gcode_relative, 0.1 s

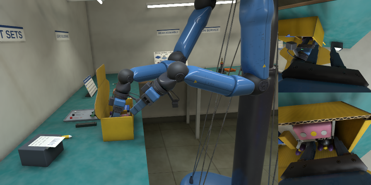R 606 77 74, 33 4 -94, -11 99 0, 61. L 495 196 177, 70 -25 -67, 34 94 0, 40. Base. Camera 489 912 449, -1 -96 -28, -100 3 -6

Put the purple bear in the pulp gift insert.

T1 G91 G1 X-5.8 Y-1.0 Z18.7
